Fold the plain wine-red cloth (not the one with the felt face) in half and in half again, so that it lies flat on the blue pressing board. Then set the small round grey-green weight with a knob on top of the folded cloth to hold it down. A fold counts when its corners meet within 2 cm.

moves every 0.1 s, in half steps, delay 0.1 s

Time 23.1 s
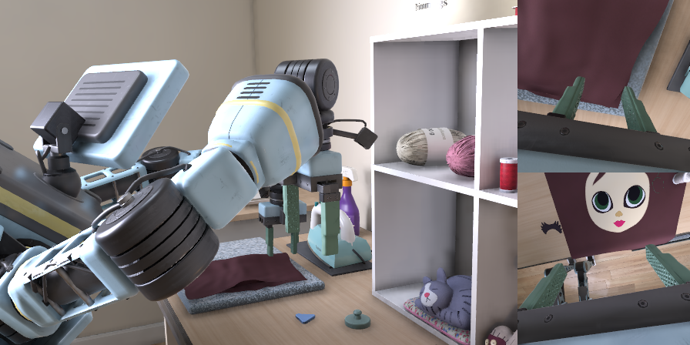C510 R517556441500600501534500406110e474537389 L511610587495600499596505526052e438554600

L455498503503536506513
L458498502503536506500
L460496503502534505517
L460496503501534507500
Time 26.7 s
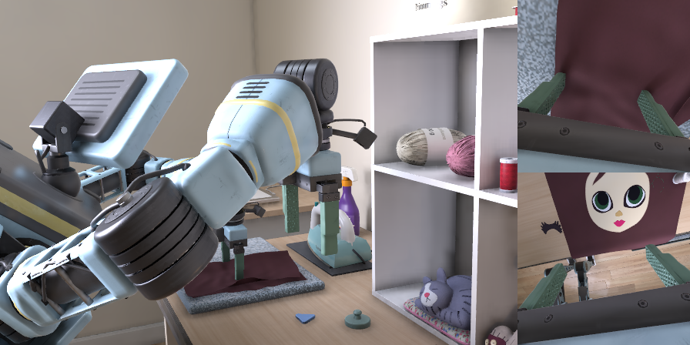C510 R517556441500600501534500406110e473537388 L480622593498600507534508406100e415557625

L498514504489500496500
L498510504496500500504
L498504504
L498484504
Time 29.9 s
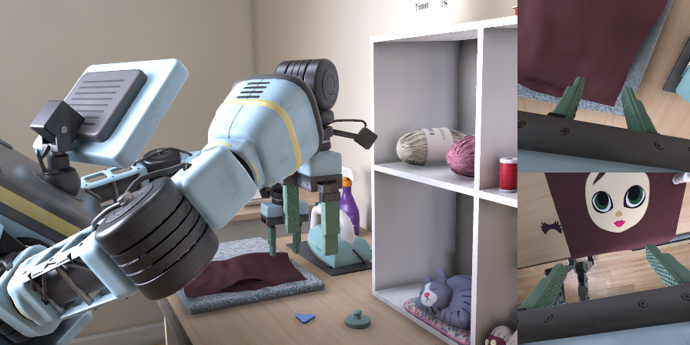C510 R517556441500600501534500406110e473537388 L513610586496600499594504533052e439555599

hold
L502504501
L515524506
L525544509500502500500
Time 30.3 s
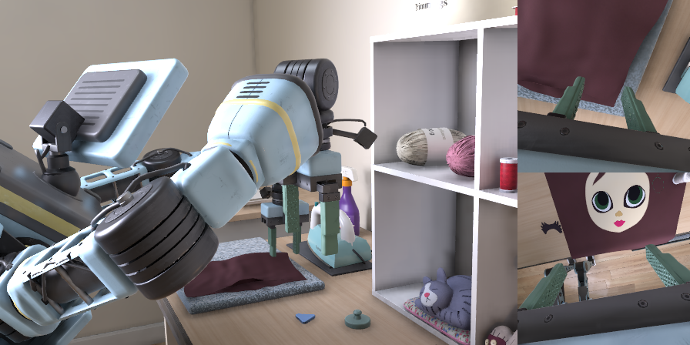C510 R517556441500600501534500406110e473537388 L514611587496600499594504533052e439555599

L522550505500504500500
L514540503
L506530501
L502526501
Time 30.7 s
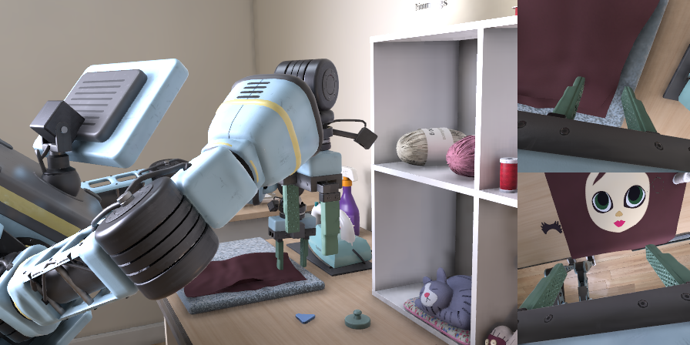C510 R517556441500600501534500406110e473537388 L518621588496600499595504532052e443561595

L500522500
L500516500
hold
hold
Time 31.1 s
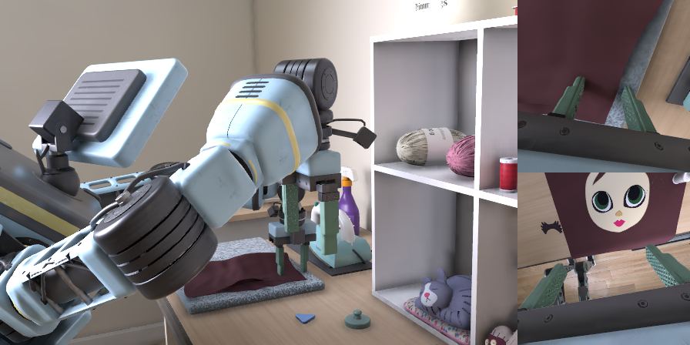C510 R517556441500600501534500406110e473537388 L518624588497600499595503532052e443563595

hold
L494512499499500502490
L490514497499500502480e498496508
L488514498500500504500
L489514499500500504490
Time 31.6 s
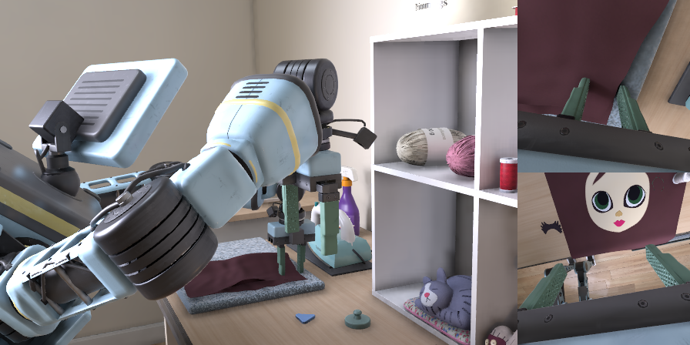C510 R517556441500600501534500406110e473537388 L517624588496600498595504531033e443562596

L486514497500500504490
L486514497500500504490
L486514497500500504490
L486514497501500503492
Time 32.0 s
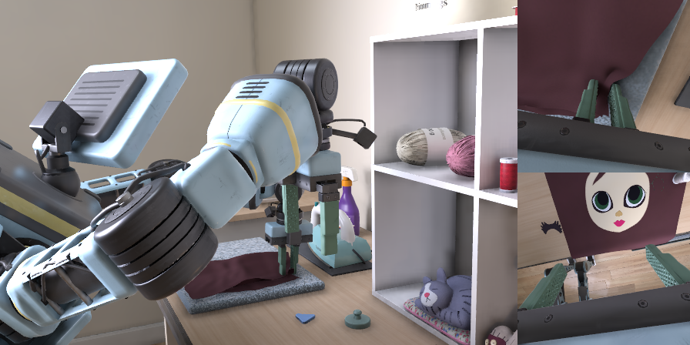C510 R517556441500600501534500406110e474537388 L515623587494600498595506532016e442562597

L484514496499500502493
L484516496
hold
L492514498501502503500
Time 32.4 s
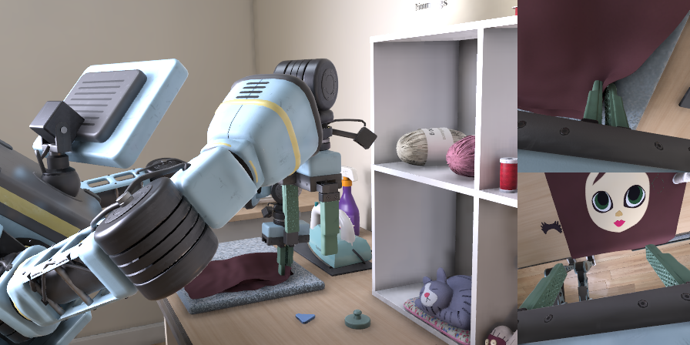C510 R517556441500600501534500406110e474537388 L513623586494600497595506532006e440561600

L494512499503502499500
L494506499503500495490
L493490501507500483500
L495472502510500474500
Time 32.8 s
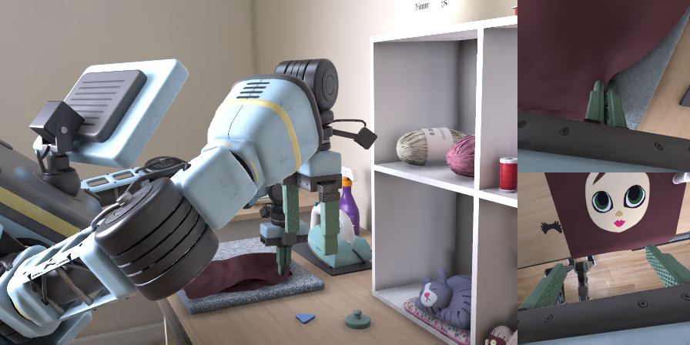C510 R517556441500600501534500406110e474537389 L512623586497600499595503531002e439560602

L496458500511500467500
L495456497510500465500e450460541
L492460498512500466500e453462536
L490462497512500466500e456466531
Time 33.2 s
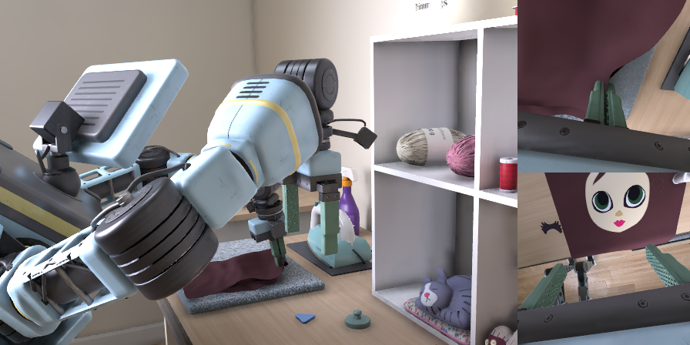C510 R517556441500600501534500406110e474537389 L511616586520598507593479531002e429553611

L489464496512502466500e456476531
L485464494509502466500
L479470493509500466500e458498532
L475470491512500466500e463512530
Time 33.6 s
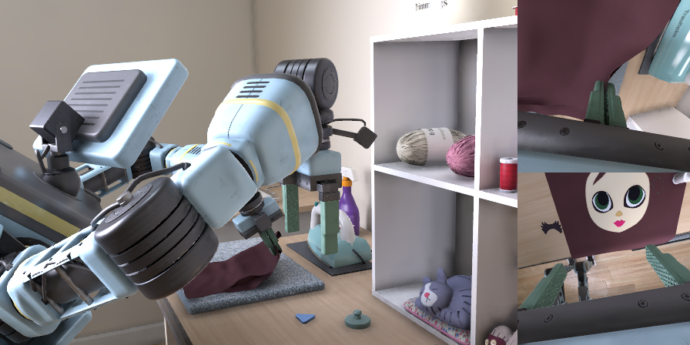C510 R517556441500600501534500406110e473537389 L508608585544589514584454528002e420547618

L472472489512500466500e466522529
L468472487512500466500e468534530
Re500500500 L465474485512500466500e474566531
L466478488510500469500e477588529
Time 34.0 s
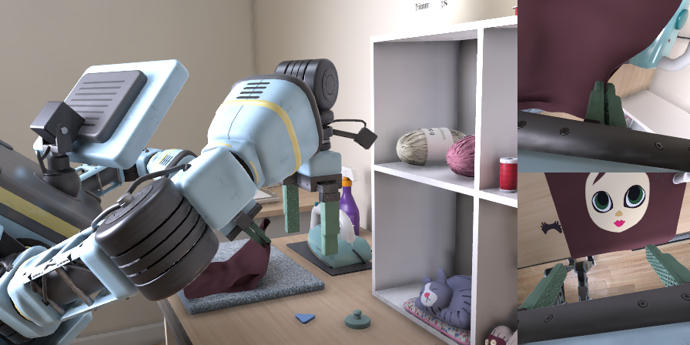C510 R517556441500600501534500406110e474538389 L502601583565573521569431523002e412552625

L478486495506500481500e487564516
hold
L500500500501500498500
hold
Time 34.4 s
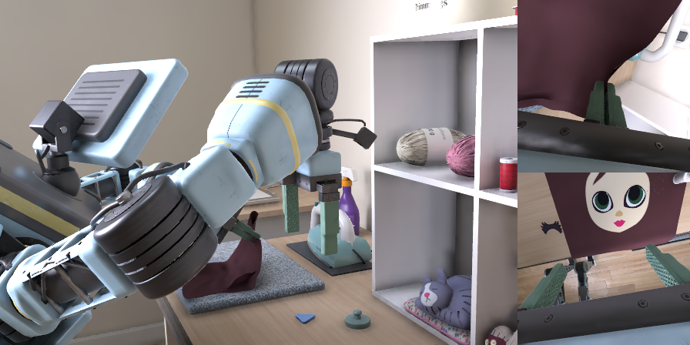C510 R517556441500600501534500406110e473537388 L497598581575561524558421519002e409564629

hold
hold
hold
L503502499
hold
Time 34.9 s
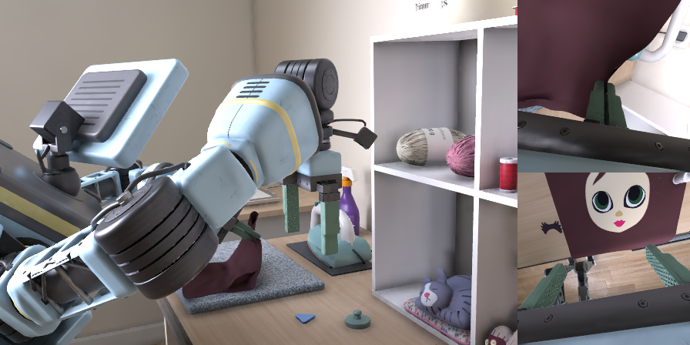C510 R517556441500600501534500406110e473537388 L497598581576561525558421519002e408564629

hold
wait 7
R500496500 L500502500
R500490500e499492502 Le501498498
R500486500e497486501 Le501494498
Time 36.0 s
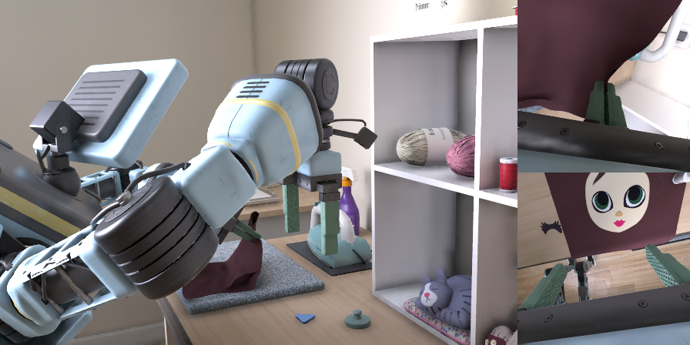C510 R517556441500600501534500406110e473537389 L497598581576561525558421519002e409564629

R500482500e498480499 Le499494497
R500478500e498478499 Le499498497
R500474500e496474500 Le499496497
R500474500500500500500e497472501 L500504500e499496497
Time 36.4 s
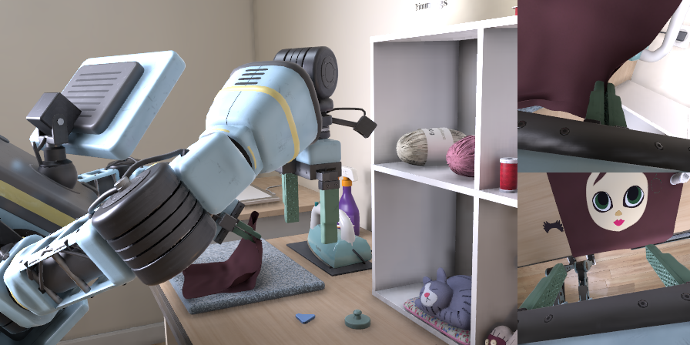C510 R517552441500600501534501406110e473533389 L497598581576561525558420519002e408563628

R500468500e497468501 L500502500e497494496
R500464500e496464503 Le497494496
R500462500e496462503 Le496494495
R500460500e496460503 Le496492495
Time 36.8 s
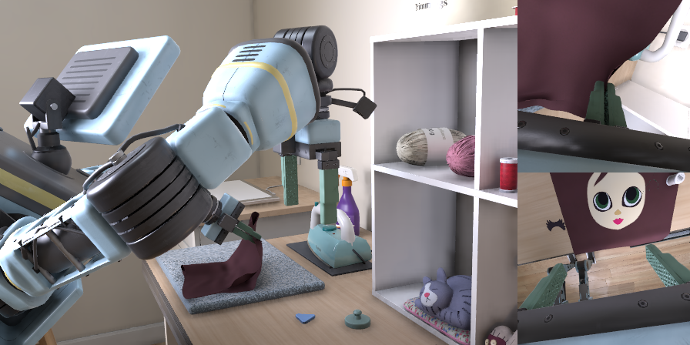C510 R517545441500600501534501406110e472526389 L497598581576561525558421519002e408562628

R500458500e496458503 Le496492495
R500460500e496460503 Le496496495
R500456500e498460504 Le494496494
R500456500e498458504 Le495492493
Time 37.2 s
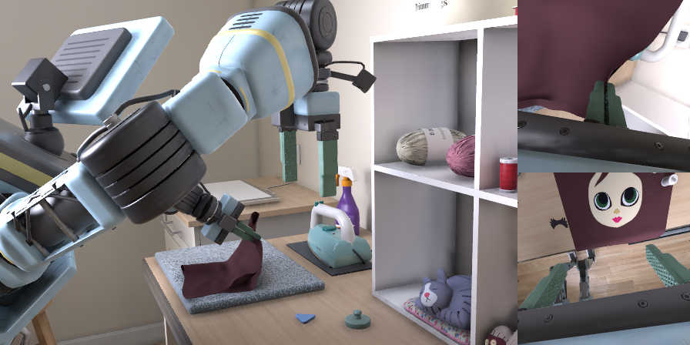C510 R517535441500600501534501406110e471517390 L497599581575561525558421519002e407560627

R500456500e496456503 Le495490493
R500456500e496458503 Le493492492
R500456500e496458503 L500502500e493490492
R502460501e496458503 Le493488492
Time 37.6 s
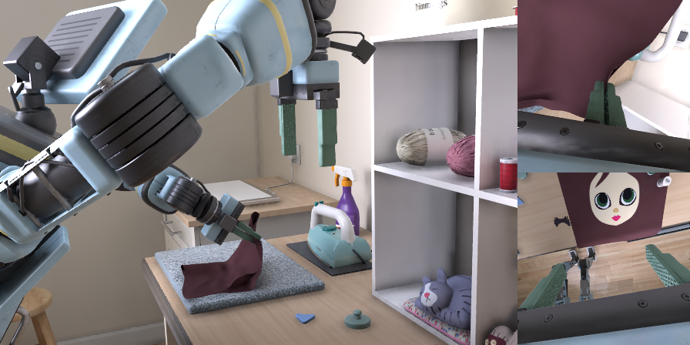C510 R517525441500600501534501406110e471508391 L497599581575561525558421519002e405558625

R500462500e496460500 Le494486490
R500464500e496460500 Le494484490
R500468500e496462498 Le492484489
R500472500e496468500 L500500500e494486490
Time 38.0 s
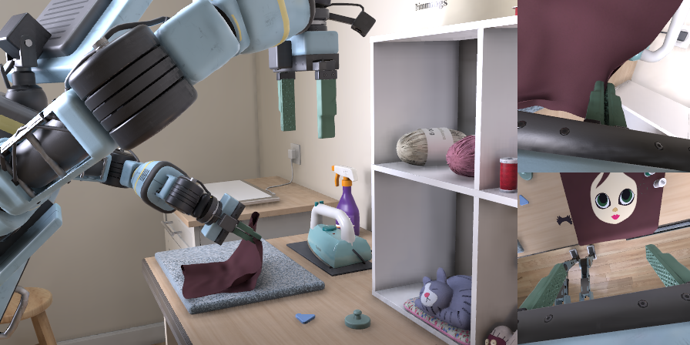C510 R517517441500600501534501406110e470498392 L497599581576561525558421519002e403555623

R500476500e497474501 L500498500e495488493
R500480500e499480502 Le495492493
R502482501e499482502
R502488501e499488502 L500498500
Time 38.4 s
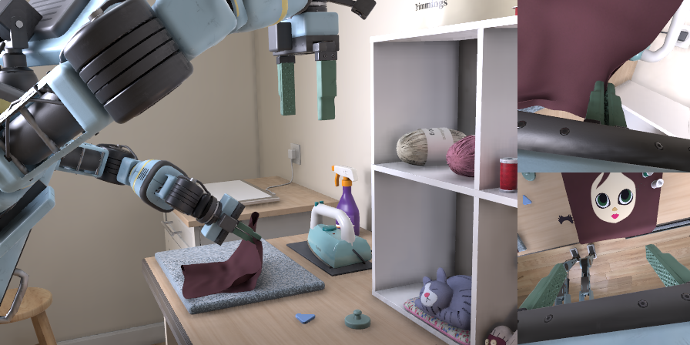C510 R517511441500600501534501406110e469492392 L497599581576561525558421519002e402553621

Re500496500
hold
hold
hold
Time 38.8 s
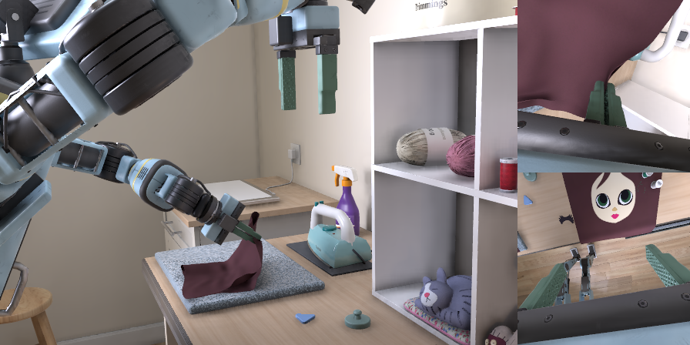C510 R517510441500600501534501406110e469491392 L497599581576561525558421519002e402551621

L467500489505500491500e470538502
L435504478507500483500e439570499
L422508476506500481500e428578495
L426508478506500481500e430568491
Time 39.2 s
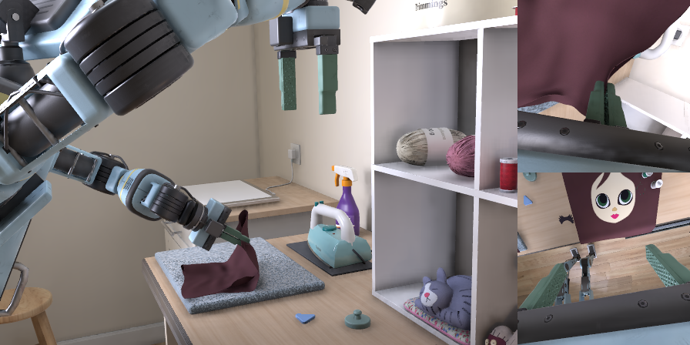C510 R517510441500600501534501406110e470491392 L488599578580554526552416517002e395559621

L428520477e440554490
L433528477e448540490
L437542477498500504500e454536488
L442550482499500506500e455534487
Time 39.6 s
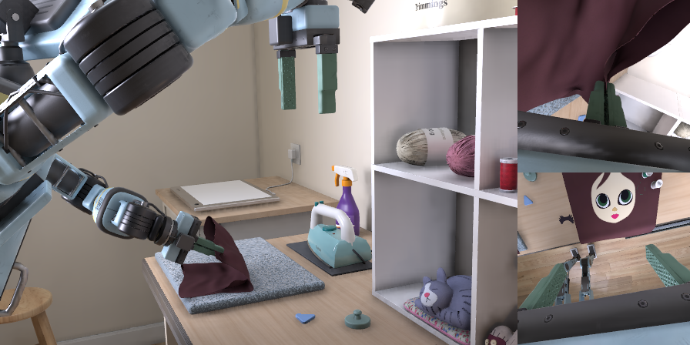C510 R517510441500600501534501406110e469491392 L473604573583549527547413515002e382571619

L465532490500500504500e472520489
L489512496
hold
hold
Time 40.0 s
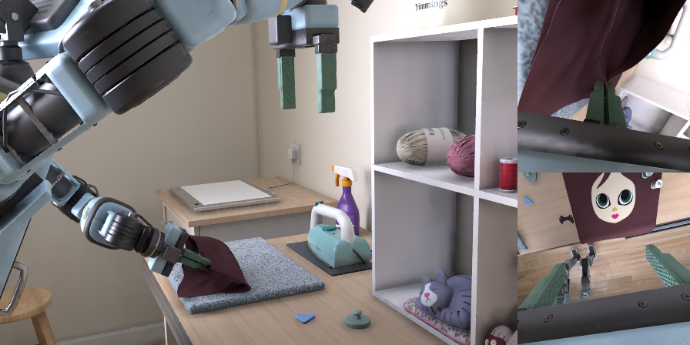C510 R517510441500600501534501406110e469491392 L466610571581551527549414516002e376575618

hold
L489508496499502502500e486508497
L477516492498504504500e469514494
L471518491498506504500e461516492
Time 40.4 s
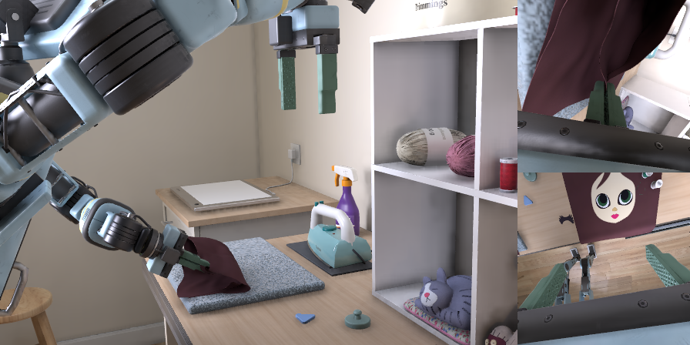C510 R517510441500600501534500406110e469491392 L465612571581553526550415516002e374576617

L471516491499506502500e459516491
L471518491501506503500e460516490
L471520491500506504500e462514491
L472518489498506504500e462510491
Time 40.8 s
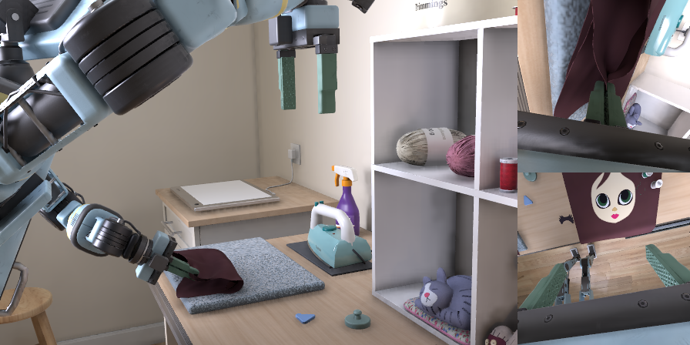C510 R517510441500600501534501406110e469491392 L458615569581555522553416514002e366579615

L474516490499506502512e463510489
L484508496e474508490
L494500499499500502515e488508493
L496492498498500508500e498504495
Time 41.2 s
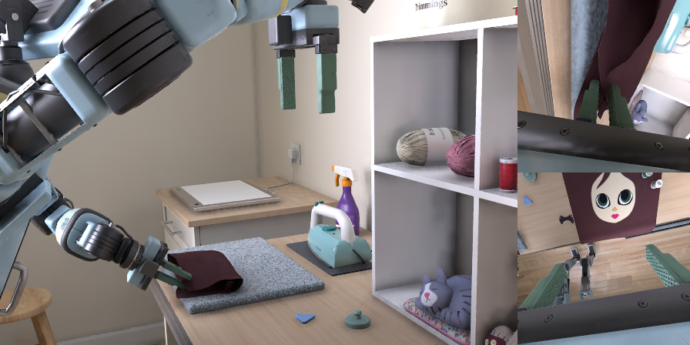C510 R517510441500600501534500406110e469491392 L454618567581556519554417512021e358582614

L492488498496500516500e504502497
L475476496493500526500e506498501
L462468491492500532509e517494507
L471464491492500535500e537492507
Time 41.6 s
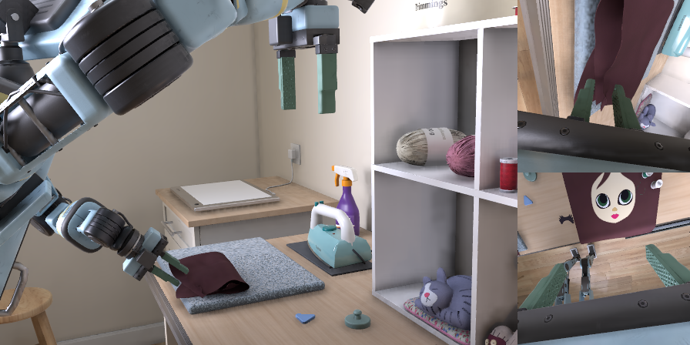C510 R517510441500600501534500406110e469491392 L450614566572568517566426516032e358582613

L489468492492498536523e558498502
L510470485492498536500
L529472477492500536532
L551474469492500536500
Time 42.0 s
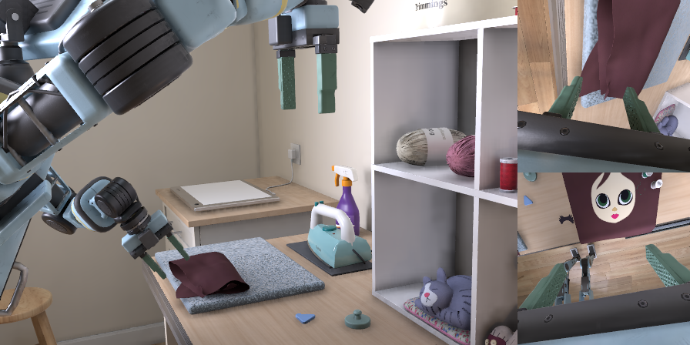C510 R517510441500600501534500406110e469491392 L449607564551585513583447520064e370582613

L563478464492500535500
L541486475495500522500e579496468
hold
L500500500
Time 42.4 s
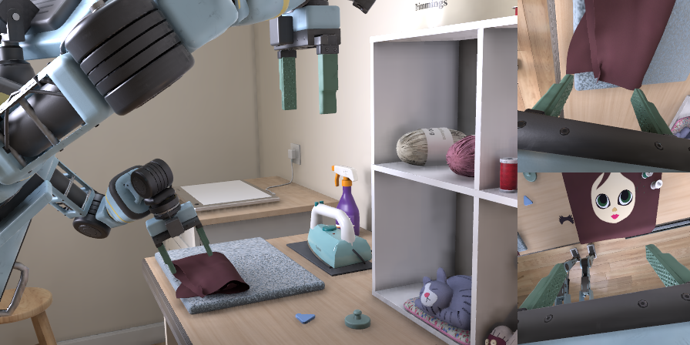C510 R518510441500600501534501406110e469491392 L459603558533594508592466521080e392583604

hold
L500504500499500502473
L489522503498500512500
L478542506494500524460
